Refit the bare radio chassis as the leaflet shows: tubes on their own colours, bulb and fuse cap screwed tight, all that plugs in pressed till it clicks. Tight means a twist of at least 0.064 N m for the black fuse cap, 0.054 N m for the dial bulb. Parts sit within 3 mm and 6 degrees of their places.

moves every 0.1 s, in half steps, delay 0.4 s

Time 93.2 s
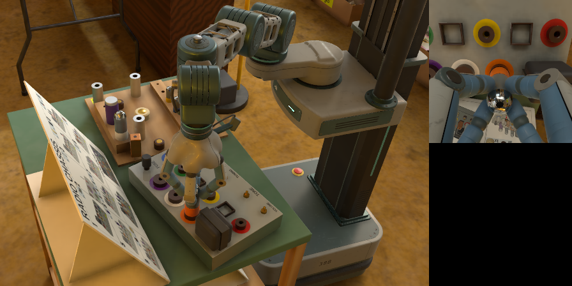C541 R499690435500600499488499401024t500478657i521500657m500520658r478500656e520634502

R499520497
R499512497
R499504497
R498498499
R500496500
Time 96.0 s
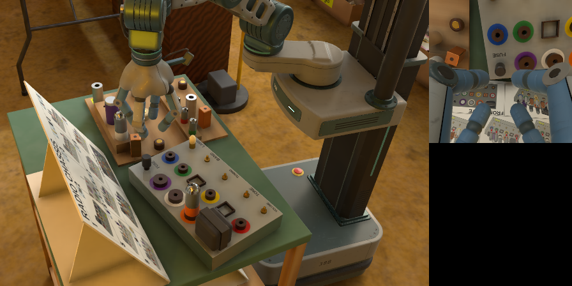C541 R472675473500600499477499403044t500468657i531500657m500531657r469500657e509619531

R456534561500504500500
R472540539500504500500
R487538521500504500500
R496524507
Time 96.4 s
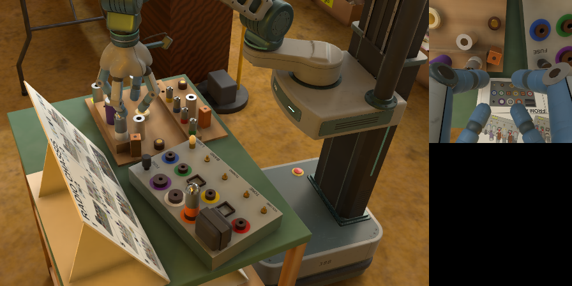C541 R459676491500600500472500404044t500468657i531500657m500531657r469500657e504620543

hold
hold
hold
R501514498
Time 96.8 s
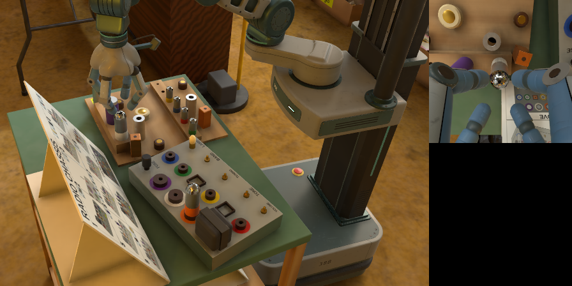C541 R452684500500600500469500405044t500468657i531500657m500531657r469500657e499627549

R503528499
R502534501
R502532501500502500500
R502528501
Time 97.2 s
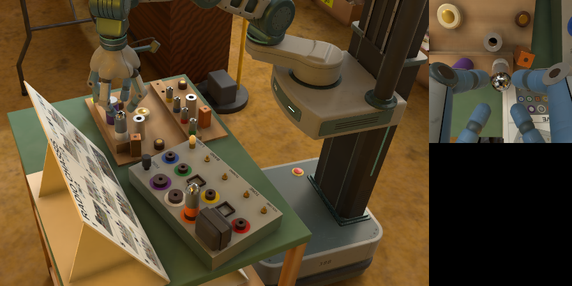C541 R452685500500600500469500405044t500468657i531500657m500531657r469500657e499629549

R502524501
R500520500
R500514500
R500508500
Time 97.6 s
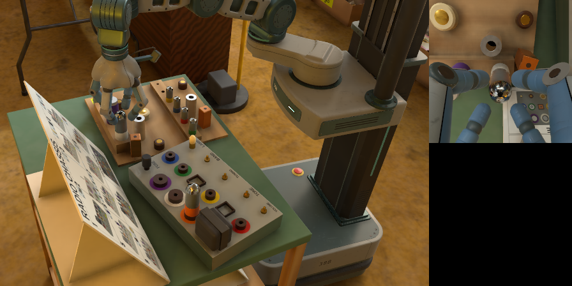C541 R453692500500600500468500405044t500468657i531500657m500531657r469500657e498635550

hold
hold
hold
Rt500504500i495500500m500496500r504500500
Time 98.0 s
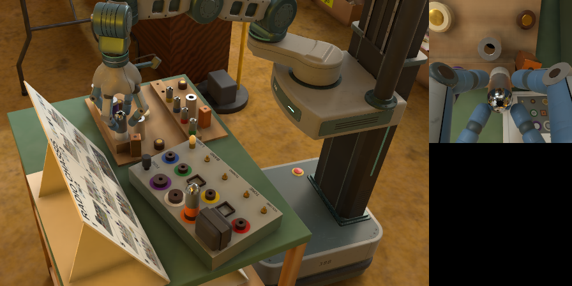C541 R453696500500600500468500405044t500468657i531500657m500531657r469500657e498639550

hold
Rt500504500i495500500m500496500
Rt500504500i495500500m500496500r504500500
Rt500504500i495500500m500496500
Rt500504500i495500500m500496500r504500500
Rt500504500i495500500m500496500r504500500
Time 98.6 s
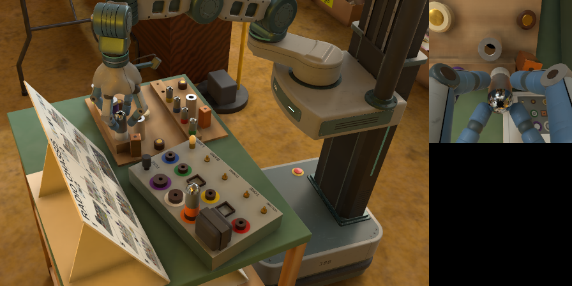C541 R453696500500600500468500405038t500471657i528500658m500529657r472500657e498639550

R500496500t500502500i500500499m500496500
R500480500t500501500i498500499m500499500r501500500
R500460500t500507496i488500494m500490495r510500495
R500436500501498503500t500513493i478500489m500481490r519500490
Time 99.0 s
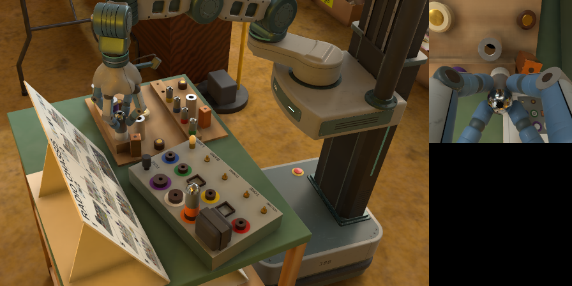C541 R453696500500600500468500405029t500476657i523500658m500524657r475500657e498639550

R503420497502496501500i480500490
R513414479500496500500t500511495
R528422461500494500500
R544448439500494500500t500513494i478500489m500480490r520500490
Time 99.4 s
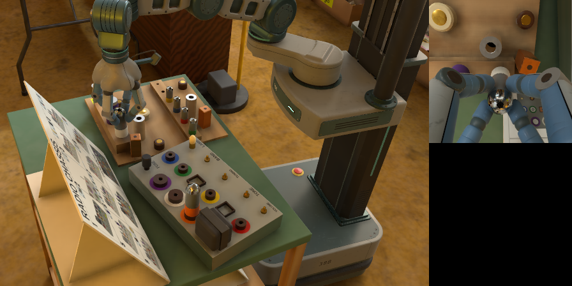C541 R453692500500600500468500405026t500478657i522500657m500523657r477500657e498635550

R553476423502494501500
R559492414502492501500
R559498412500492500500
R559500412500492500500
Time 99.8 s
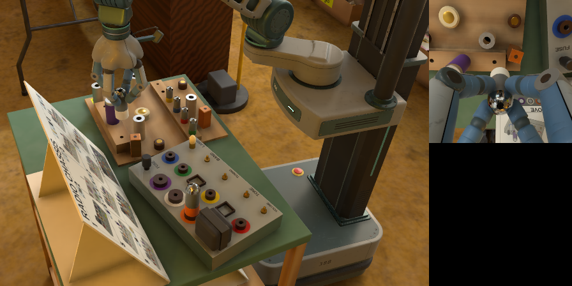C541 R455675497500600500471500404024t500479656i521500657m500522657r478500656e503619546

R559500412500492500500
R561500413500492500500
R561500415499492502500
R559506414499492502500
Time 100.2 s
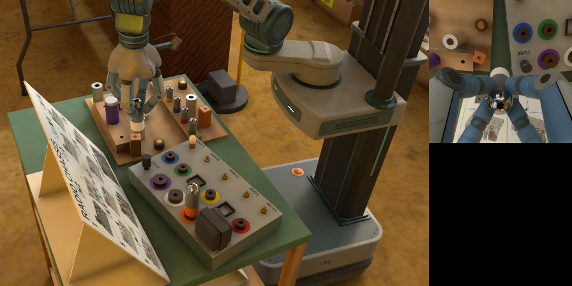C541 R467672479500600500476500403024t500479656i521500657m500522657r478500656e509616535

R555516417498492499500
R545538437498494499500
R529556459500494500500
R510558482500494500500i477500488m500479489r521500489
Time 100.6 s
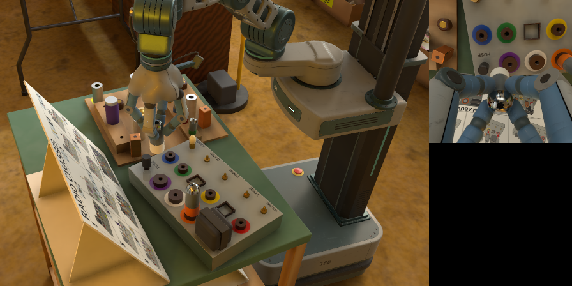C541 R480672461500600501482500402024t500479656i521500657m500522657r478500656e515616522

R504546493t500514493i476500487m500478488r522500488
R502526501
hold
hold
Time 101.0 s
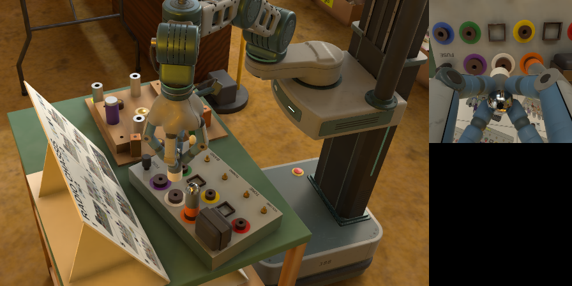C541 R490679448500600500487500401024t500479656i521500657m500522657r478500656e517624511

hold
R497500501
R496504501
R498508499498498499500
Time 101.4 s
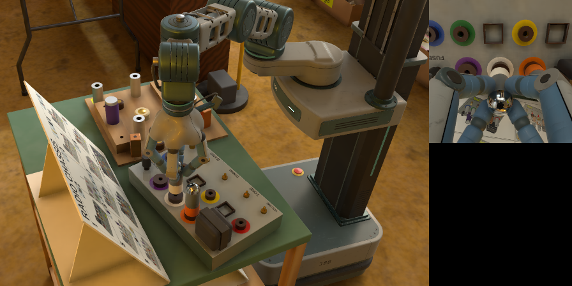C541 R490686447500600500488500401024t500479656i521500657m500522657r478500656e516630511

R500512500
R500512500500500500500
R500514500
R500512500
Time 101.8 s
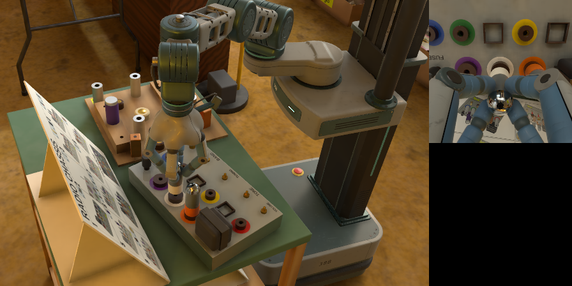C541 R490686447500600500488500401024t500479656i521500657m500522657r478500656e515630511

R499510502
R500512500
R500516500t500515493i475500486m500476486r524500487
R498520499i474500486m500475486
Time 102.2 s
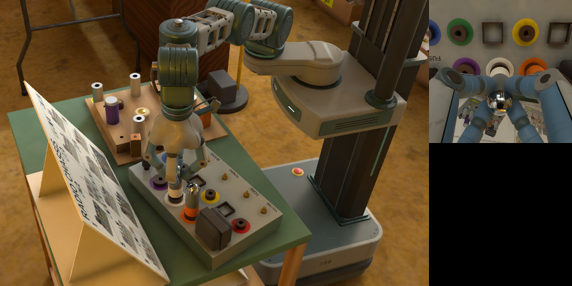C541 R490689446500600500489500401024t500479656i521500657m500522657r478500656e515633511

R498524499r525500487
R498524499t500516492i474500485m500476487r524500487
R498526499
hold
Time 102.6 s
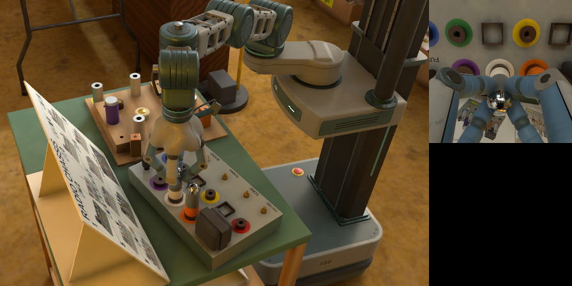C541 R490690447500600499489499401024t500479656i521500657m500521656r478500656e515634512

hold
R497518497
R498508499
R498500499
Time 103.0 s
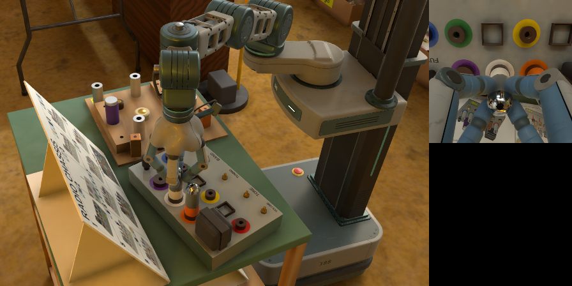C541 R490690447499600499489499401023t500479656i520500657m500521656r478500656e515635512

R498494499
hold
R498494499
hold
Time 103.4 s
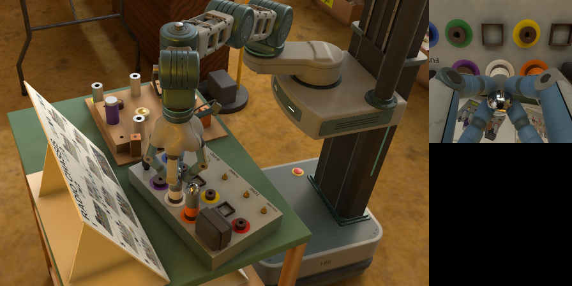C541 R490690447500600499489499401023t500479656i520500657m500521656r478500656e515635512

hold
Rt500508496i486500493m500487494r513500494
Rt500500499i501500500m500501500r501500500
Rt500498500i502500500m500502500r498500500
R498492499t500496500i504500500m500504500r496500500
R498476499t500492501i509500500m500508500r491500500
R499458504t500491500i510500499m500508500r492500500
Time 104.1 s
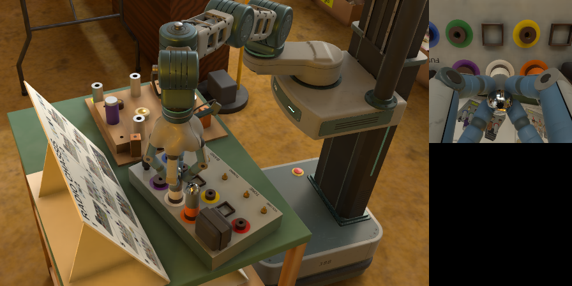C541 R490690447500600500489500401025t500478656i521500657m500522657r478500656e515634512

R489442520500502500500t500495501i506500500r495500501
R474436540500504500500
R457448566500506500500
R447468581500506500500m500501501r499500500
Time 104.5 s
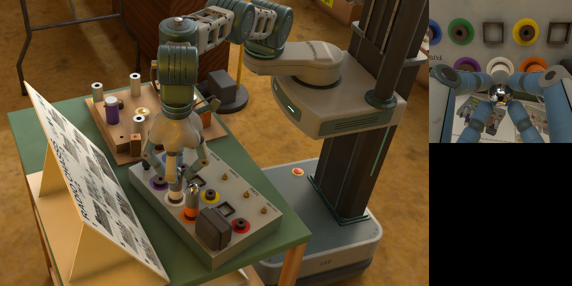C541 R489686447500600499489499401038t500471657i528500657m500528657r471500657e515632512

R439484591502506501500
R439494591503508499500
R441500592501508498500
R441500592500508500500
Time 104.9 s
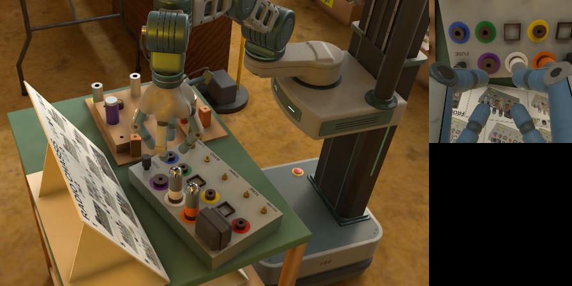C541 R483675456500600499486499401045t500468658i533500657m500532657r468500658e515620517

R439500593500508500500
R439500591500508500500
R439502591500508500500
R441504594500508500500
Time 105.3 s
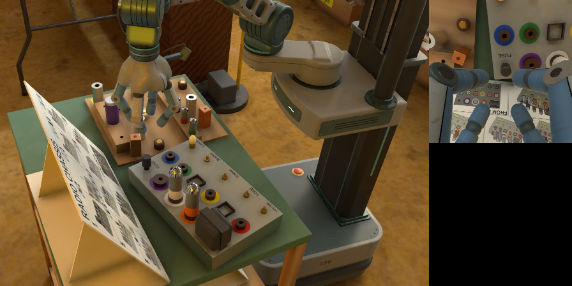C541 R470674476500600499480499402046t500468658i533500657m500533658r467500657e510617531

R439510591501508498500
R443520586501508498500
R452538574502506501500
R460552561502506501500
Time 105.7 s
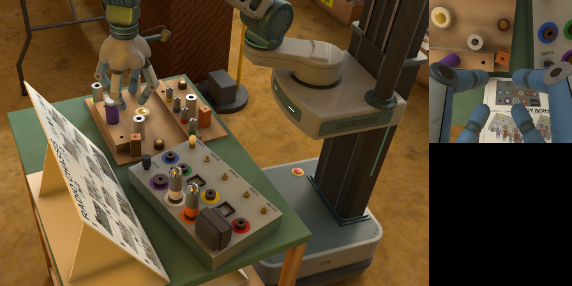C541 R458674495500600499475499403046t500468658i533500657m500533658r467500657e505618544

R475554536
R489546515
R499526504499500502500e489530507
Re493512502
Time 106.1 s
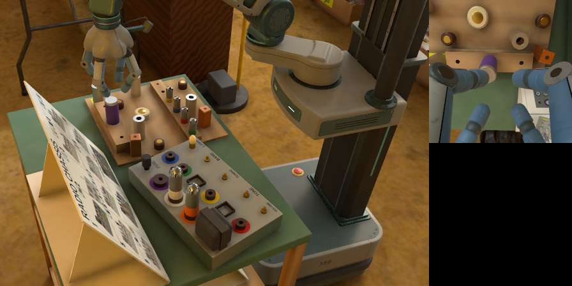C541 R446680513500600500470500405046t500468658i533500657m500533658r467500657e499622555

hold
hold
R502512501
R502528501501500498500
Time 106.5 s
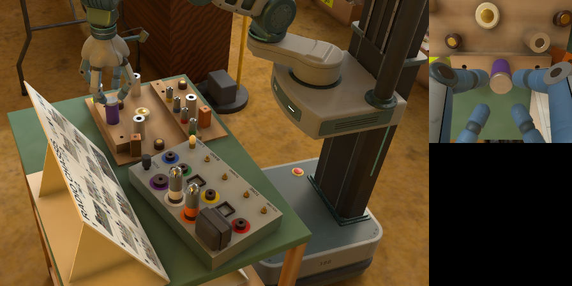C541 R444687516500600500469500405046t500468658i533500657m500533658r467500657e496631559

R504532499
R505528497
R502524501500502500500
R500522500
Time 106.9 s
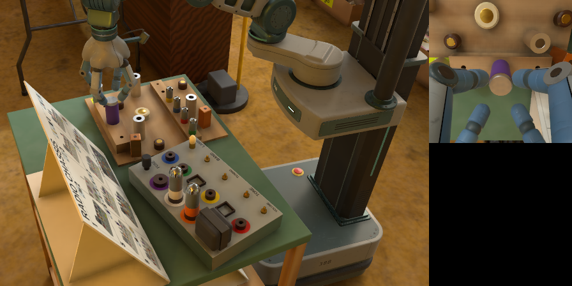C541 R444689516500600500469500405046t500468658i533500657m500533658r467500657e495632559

R500518500
R500512500
R500506500
hold
